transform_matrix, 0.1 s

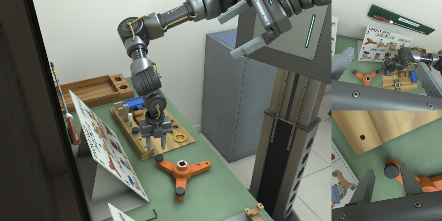R 473 -255 81, 1 0 -100, -87 49 -1, 44. L 483 27 590, 51 -65 -56, -57 -74 34, 110. Base. Camera 1062 406 843, -58 -59 -56, -71 71 -2
right matrix: -0.487 -0.873 0.011 0.473 -0.873 0.487 0.003 -0.255 -0.008 -0.008 -1.000 0.081; gripper: 0.044
left matrix: 0.642 -0.572 0.511 0.483 -0.144 -0.745 -0.652 0.027 0.753 0.344 -0.561 0.590; gripper: 0.110
base: 0.000 0.000 0.000

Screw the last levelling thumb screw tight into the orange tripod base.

right matrix: -0.330 -0.944 0.002 0.467 -0.944 0.330 0.006 -0.284 -0.006 0.000 -1.000 0.090
left matrix: 0.642 -0.572 0.511 0.482 -0.145 -0.745 -0.651 0.027 0.753 0.343 -0.561 0.590
